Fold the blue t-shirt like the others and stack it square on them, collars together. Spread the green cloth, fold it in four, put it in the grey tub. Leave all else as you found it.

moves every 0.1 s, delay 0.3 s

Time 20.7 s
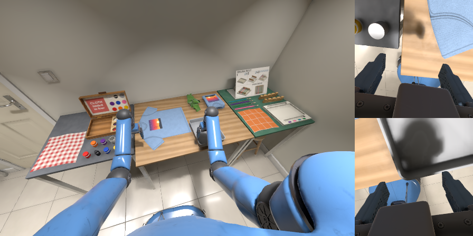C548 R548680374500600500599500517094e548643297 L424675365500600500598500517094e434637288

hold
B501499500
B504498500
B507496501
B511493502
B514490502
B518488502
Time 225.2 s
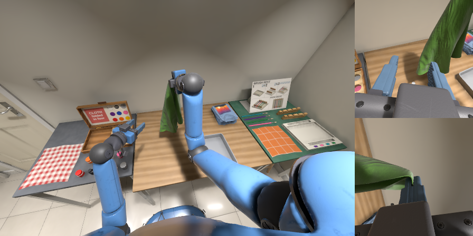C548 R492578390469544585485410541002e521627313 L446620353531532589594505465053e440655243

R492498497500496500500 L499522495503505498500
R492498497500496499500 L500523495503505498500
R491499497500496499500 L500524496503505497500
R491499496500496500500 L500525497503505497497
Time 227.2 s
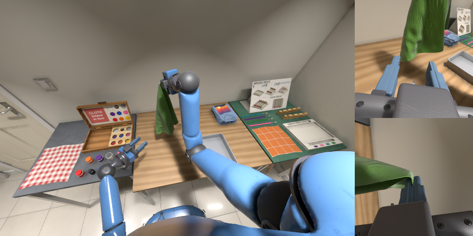C548 R480577386455544578478410538002e519626313 L446653348555514582583499444047e445655227

hold
hold
hold
hold
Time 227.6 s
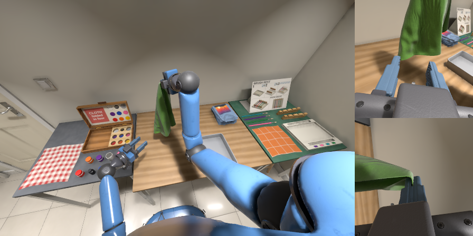C548 R480577386455544578478410538002e519626313 L446653348555514582583499444047e445655227

hold
hold
hold
hold
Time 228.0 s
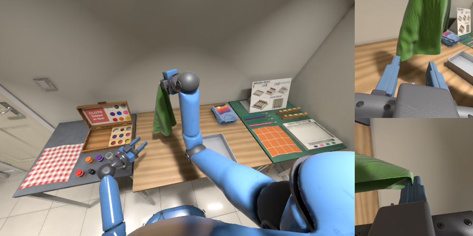C548 R480577386455544578478410538002e519626313 L446653348555514582583499444047e445655227

hold
hold
hold
hold
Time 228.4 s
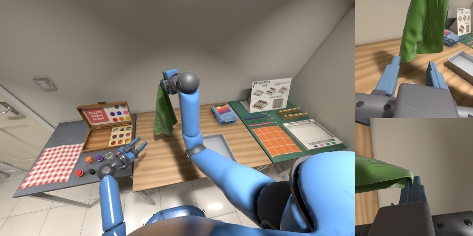C548 R480577386455544578478410538002e519626313 L446653348555514582583499444047e445655227

hold
hold
hold
hold
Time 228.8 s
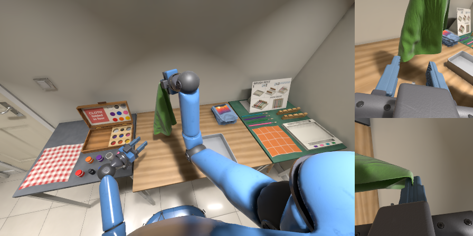C548 R480577386455544578478410538002e519626313 L446653348555514582583499444047e445655227

hold
hold
hold
hold
